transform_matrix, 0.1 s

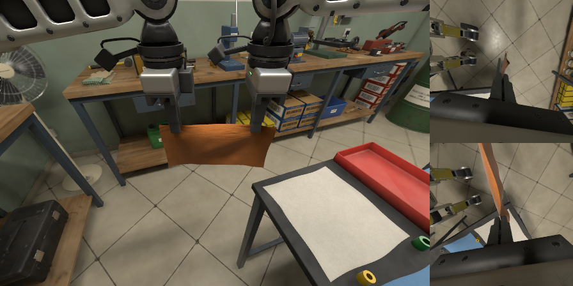R 418 -85 248, -1 0 -100, 100 0 -1, 2. L 418 83 247, -1 0 -100, 100 0 -1, 2. Base. Head 0 39. Camera 128 0 437, 78 0 -63, 0 -100 0
right matrix: 0.002 1.000 -0.006 0.418 1.000 -0.002 0.001 -0.085 0.001 -0.006 -1.000 0.248; gripper: 0.002
left matrix: 0.001 1.000 -0.007 0.418 1.000 -0.001 -0.005 0.083 -0.005 -0.007 -1.000 0.247; gripper: 0.002
base: 0.000 0.000 0.000
head: 0.000 0.682

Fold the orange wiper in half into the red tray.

right matrix: 0.001 1.000 -0.003 0.417 1.000 -0.001 0.001 -0.086 0.001 -0.003 -1.000 0.249; gripper: 0.001
left matrix: 0.000 1.000 -0.004 0.416 1.000 0.000 -0.004 0.083 -0.004 -0.004 -1.000 0.248; gripper: 0.000
base: 0.011 0.000 0.000
head: 0.002 0.681
